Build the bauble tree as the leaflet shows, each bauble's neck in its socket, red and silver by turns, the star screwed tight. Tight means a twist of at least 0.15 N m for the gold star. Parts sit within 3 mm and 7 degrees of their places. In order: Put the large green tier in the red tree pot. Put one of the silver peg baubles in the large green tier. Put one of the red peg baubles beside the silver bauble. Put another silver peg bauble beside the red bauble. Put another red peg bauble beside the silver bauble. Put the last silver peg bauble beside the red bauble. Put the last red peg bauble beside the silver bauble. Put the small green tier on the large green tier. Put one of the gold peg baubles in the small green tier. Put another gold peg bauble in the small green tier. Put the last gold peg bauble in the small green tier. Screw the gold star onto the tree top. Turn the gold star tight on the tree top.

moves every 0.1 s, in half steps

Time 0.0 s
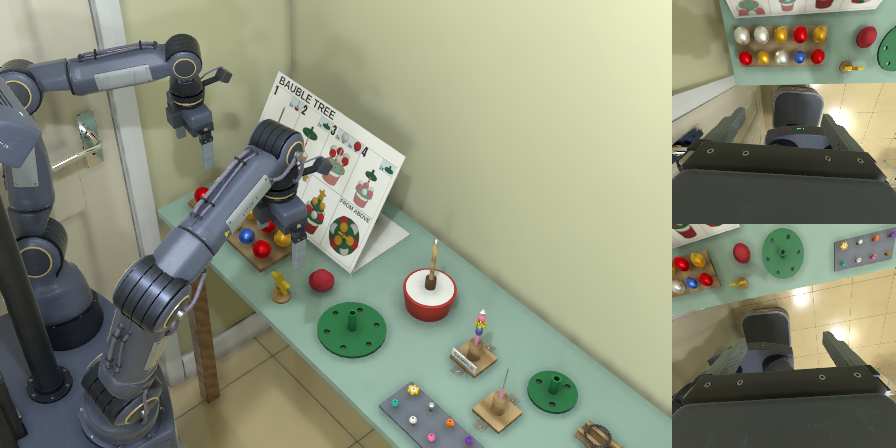C544 R481791533500600500556500417110e437754472 L433804612500600500556500417110e357753597

R497498499 L497498499
R497496499 L499496498
R497486499e500486500 L499486498e500486500
R499472498e500472500 L499472498e500472500
R499458498e500460500 L497458499e500460500
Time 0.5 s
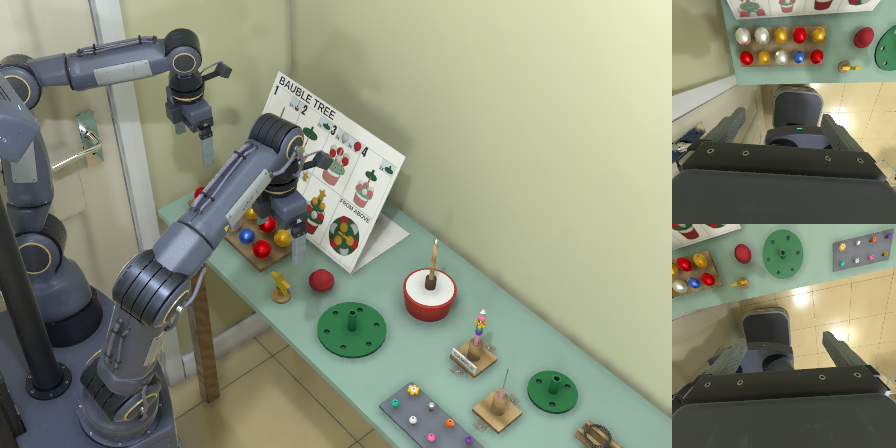C544 R481787533500600500556500417110e437752472 L433800612500600500556500417110e357751597

R499450498e501458502 L497450499e502458499
R497442499e502456503 L497442499e503456501
R497450499e501458502 L499450498e503458501
R497454499e501458502 L497456499e501458502
R499462498e500458500 L499460498e500458500
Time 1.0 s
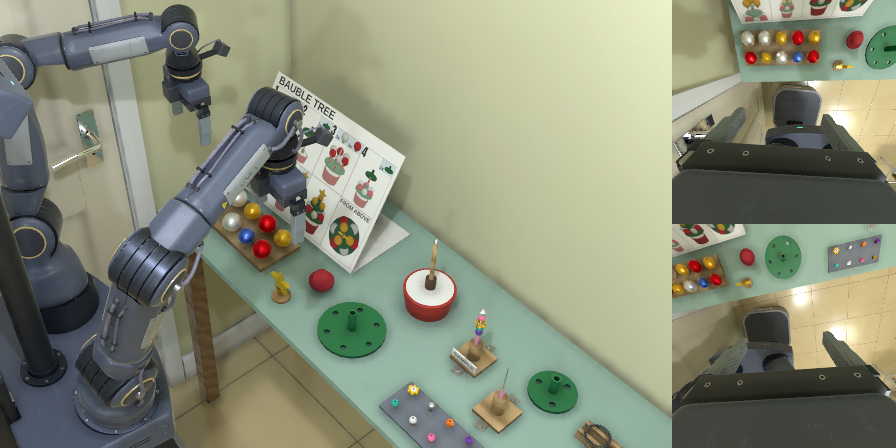C544 R481774533500600500556500417110e437740472 L433787612500600500556500417110e357740597

R499460498e500458500 L497460499e500458500
R499458498e500458500 L499458498e500458500
R497456499e502458499 L497456499e500458500
R497458499e502458499 L497458499e500458500
R497456499e500456500 L497456499e500456500
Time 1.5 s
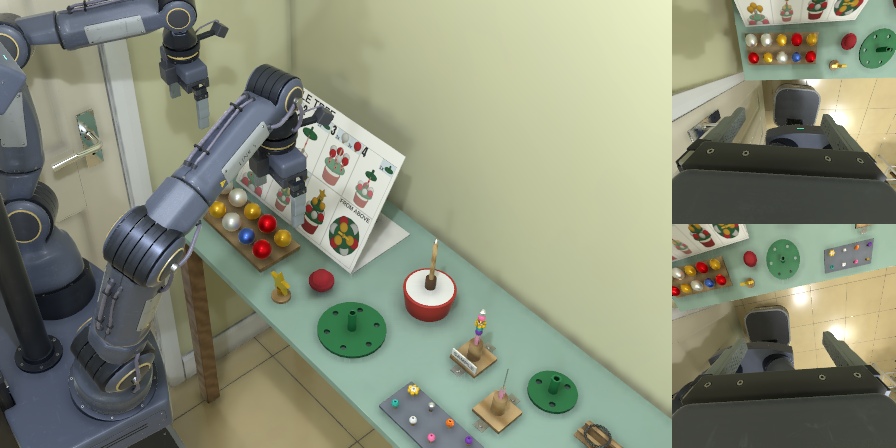C544 R481764533500600500556500417110e437730472 L433776612500600500556500417110e357729597

R497454499e500456500 L499454498e502456499
R497454499e500456500 L499454498e502456499
R499458498e500458500 L499458498e501458502
R499464498e499458498 L497464499e498458501
R499476498e498464497 L497476499e498464501
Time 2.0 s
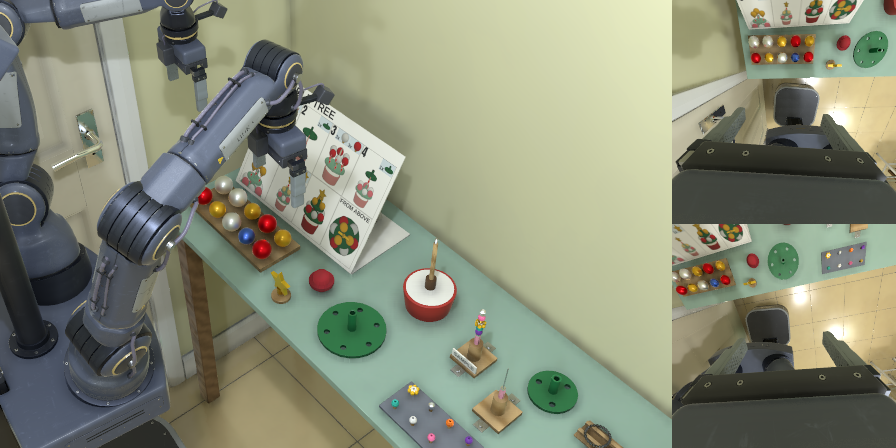C544 R481753533500600500556500417110e437718472 L433766612500600500556500417110e357717597

R497486499
hold
R497498499
hold
hold
B501498500
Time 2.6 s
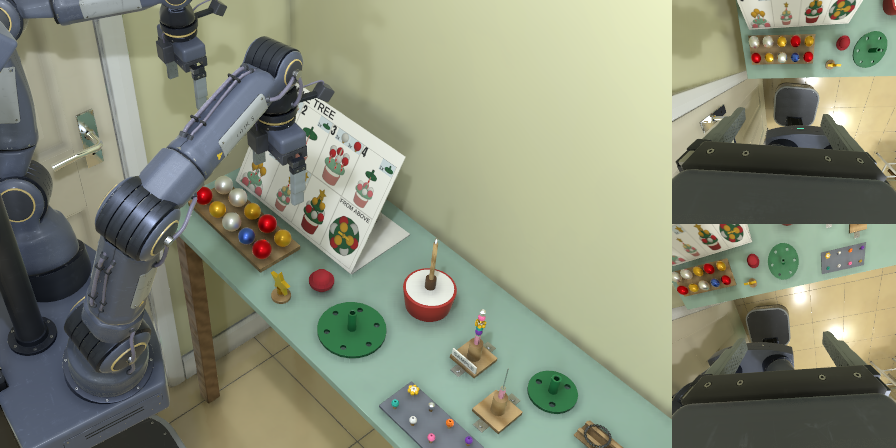C544 R481753533500600500556500417110e437716472 L433765612500600500556500417110e357715597

B505493501
B510485503
B515476504
B521467506
R503500493 B525461507
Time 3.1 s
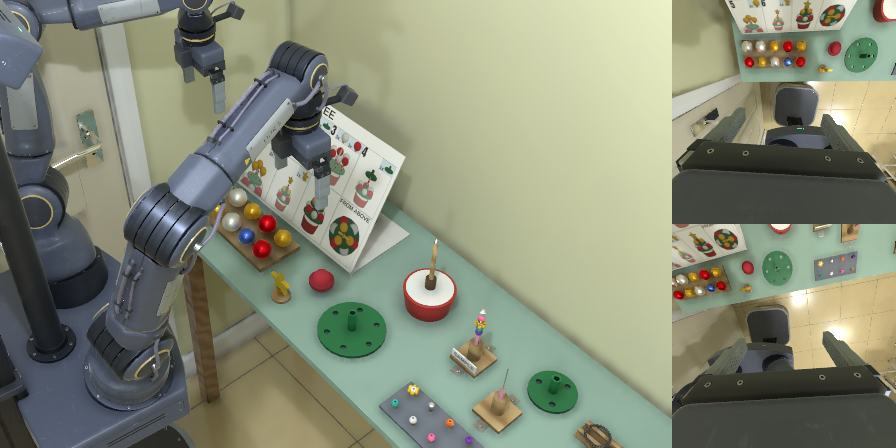C544 R493752529500600500557500418110e448716468 L444765608500600500557500418110e366715593

B529455508
B533449509
B535446509
B537443510
B539441510
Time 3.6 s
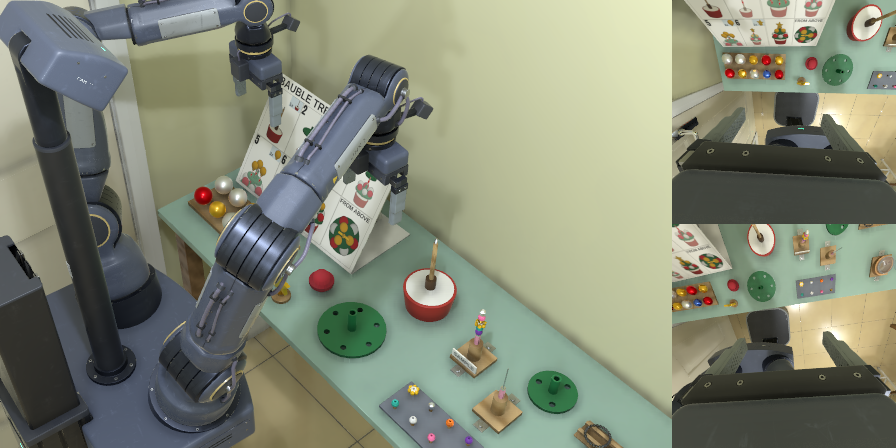C544 R523753521500600500560500420110e478716459 L471765598500600500560500420110e393715581

B540439511
B539440510
B537442510
B536444509
L497498499 B533449509
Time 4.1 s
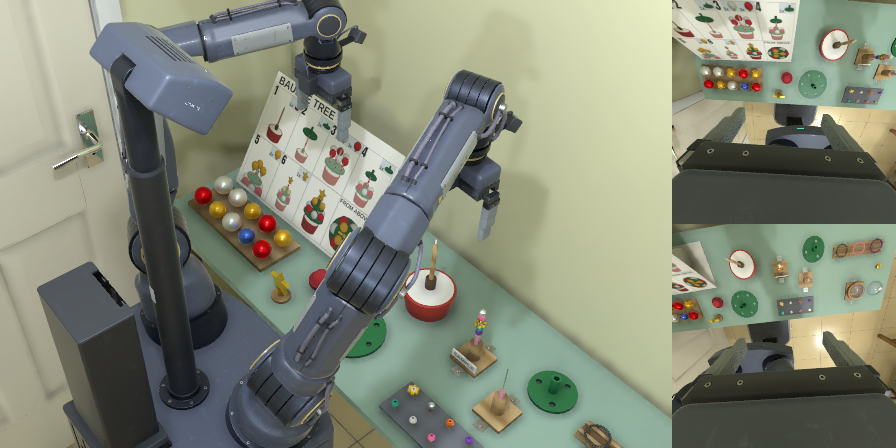C544 R557753512500600500563500422110e514716449 L502765588500600500563500422110e424715568

B530454508
B526460507
B522466506
B516474505
B510484503
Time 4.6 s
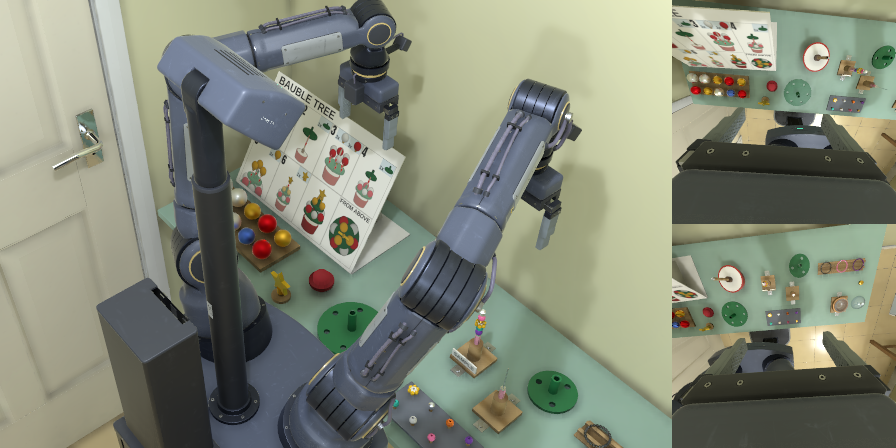C544 R577753508500600500564500424110e537716443 L521765582499600500565500424110e445715560

B506492501
hold
hold
hold
hold
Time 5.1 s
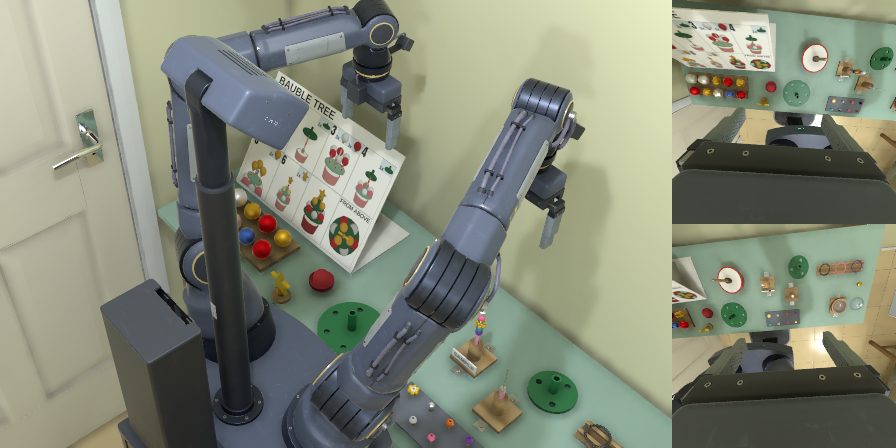C544 R578752508500600500565500424110e540716443 L521765582500600500565500424110e447715559

hold
hold
hold
R507526496 L496524491500504500460
R519556492 L494552480500506500460
R529584490 L491578472500510500460
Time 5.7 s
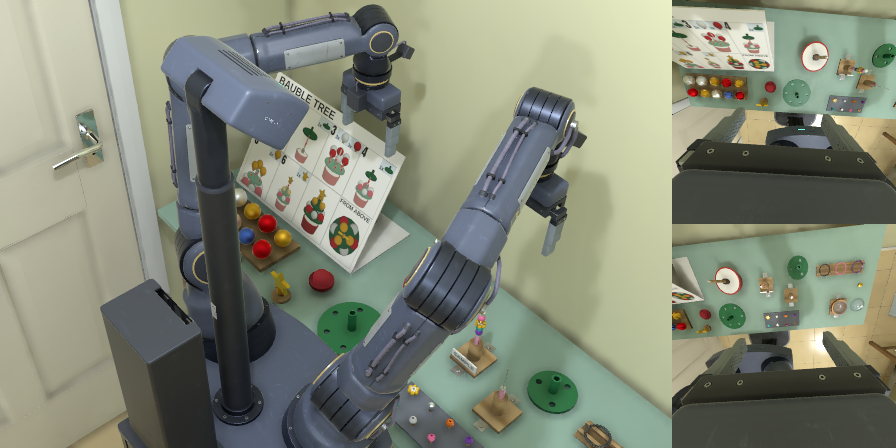C544 R580758508500600500565500424110e540716442 L521770581500600500563500422110e446715559

R534596489500502500500 L491592468500510500500
R538606489 L489600466500512500460
R538606489 L491600465500512500460
R538604489 L491600465499512498473
R538606489 L488602465499512498500
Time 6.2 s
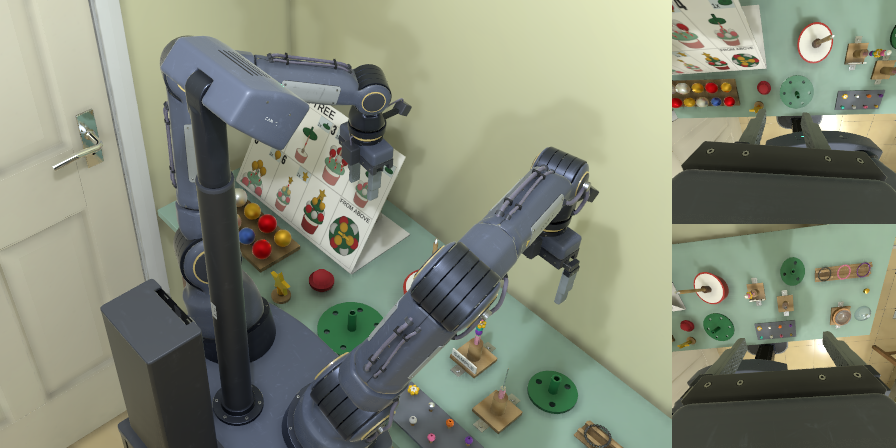C544 R590785505500600500564500423110e543717443 L519796572499600500555500416045e445715559

R537604490502502499500 L488602465500512500500
R534598489 L490602463500512500500
R528578491 L491602465501514497500
R521558491 L489600466501512497500
R511532495 L488602465500512500500
